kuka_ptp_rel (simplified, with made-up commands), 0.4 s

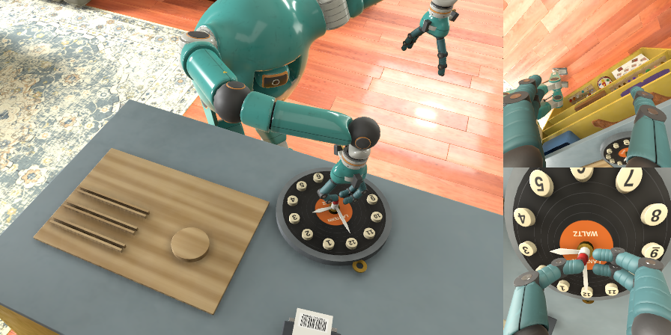R joints 126 41 -90 64 -77 91 150, 615 -95 63, -1 -11 -99, 19 98 -11, 10, tips 0 -13 123, 12 15 131, -12 15 131. L joints 137 112 -84 119 -65 105 38, 368 382 186, 0 1 -100, 100 -2 0, 126, tips 0 75 145, 12 -74 147, -12 -74 146. Torso joints 373. Base. Camera 1113 -623 986, -58 32 -75, 48 88 0

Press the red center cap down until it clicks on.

R: PTP_REL {A1 -0.23, A2 0.07, A3 -0.06, A4 0.05, A5 -0.11, A6 -0.22, A7 -0.07}
R: GRIP(22.3)
R: SET_thumb({thumb_x 0.0, thumb_y -3.4, thumb_z 4.0})
L: PTP_REL {A1 0.01, A2 -0.10, A3 0.00, A4 -0.07, A5 0.00, A6 0.01, A7 0.03}
